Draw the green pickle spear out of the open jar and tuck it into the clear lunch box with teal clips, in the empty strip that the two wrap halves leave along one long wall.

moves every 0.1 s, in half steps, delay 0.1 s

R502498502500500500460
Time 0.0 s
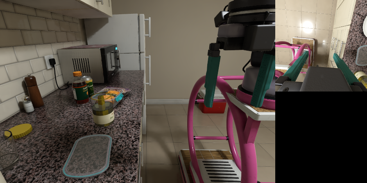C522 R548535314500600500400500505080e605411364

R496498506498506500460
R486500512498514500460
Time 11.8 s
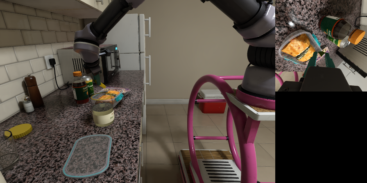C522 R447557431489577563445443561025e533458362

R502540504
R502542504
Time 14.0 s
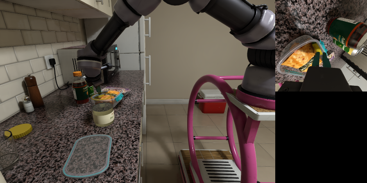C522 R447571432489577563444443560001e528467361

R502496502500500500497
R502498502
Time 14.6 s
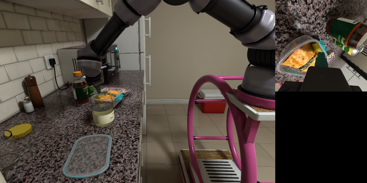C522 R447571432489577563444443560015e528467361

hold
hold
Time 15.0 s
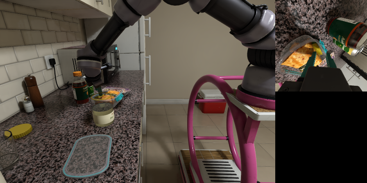C522 R447571432489577563444443560031e528467361

R504486500
R504474498
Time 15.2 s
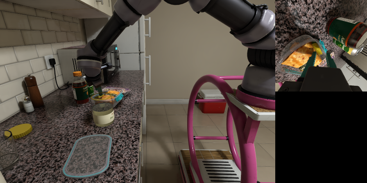C522 R448570432489577563444443560031e529466361

R504460496500500502540
R506442494500500502540
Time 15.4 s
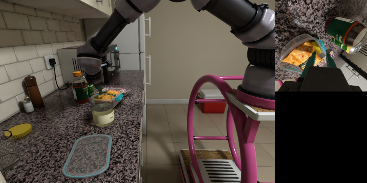C522 R448566431489577563445443560031e530463360

R510428492500500500540
R514422490500500500540
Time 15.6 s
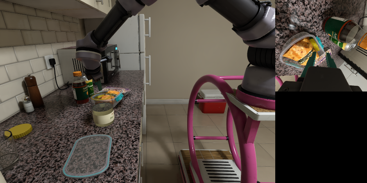C522 R449559430489577563445443560048e533459360

R516426488500500500532
R514442492
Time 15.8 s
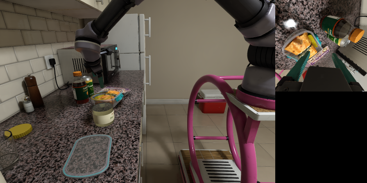C522 R450549428489577563445442560071e537454359

R508462496
R506480498
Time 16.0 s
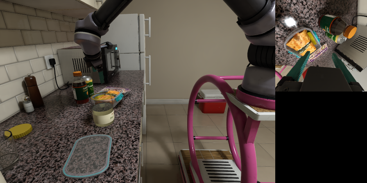C522 R451547428489577563445443560073e539451359

hold
hold
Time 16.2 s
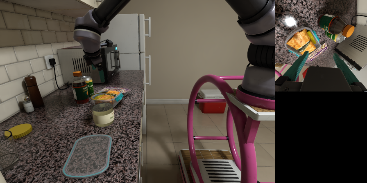C522 R451546428489577563445443560080e539451359

hold
hold
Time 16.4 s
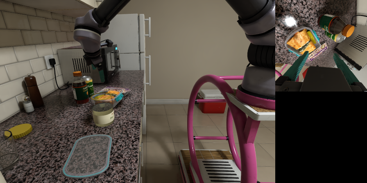C522 R451546428489577563445443560080e539451359

hold
hold
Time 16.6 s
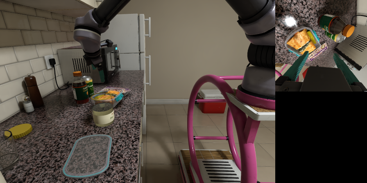C522 R451546428489577563445443560080e539451359

hold
R502498504
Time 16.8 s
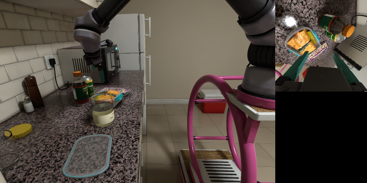C522 R451546428489577563445443560080e539451359

hold
hold
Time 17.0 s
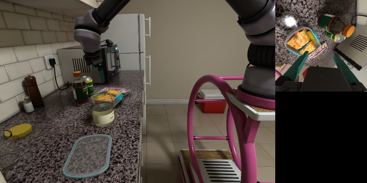C522 R451546428489577563445443560080e539451359

hold
hold
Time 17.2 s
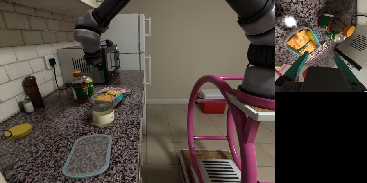C522 R451546428489577563445443560080e539451359

hold
hold
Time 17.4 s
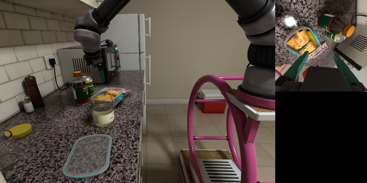C522 R451546428489577563445443560080e539451359

hold
hold
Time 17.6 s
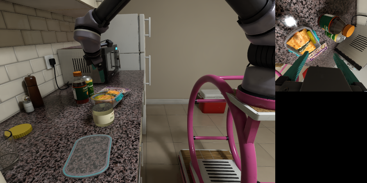C522 R451546428489577563445443560080e539451359

hold
hold
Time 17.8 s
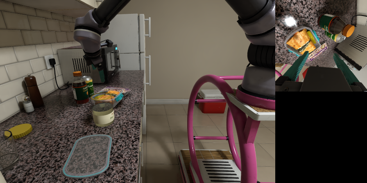C522 R451546428489577563445443560080e539451359

hold
hold
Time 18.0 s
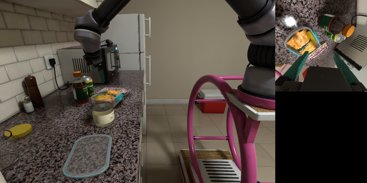C522 R451546428489577563445443560080e539451359

hold
hold
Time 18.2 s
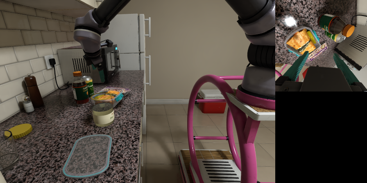C522 R451546428489577563445443560080e539451359

hold
hold
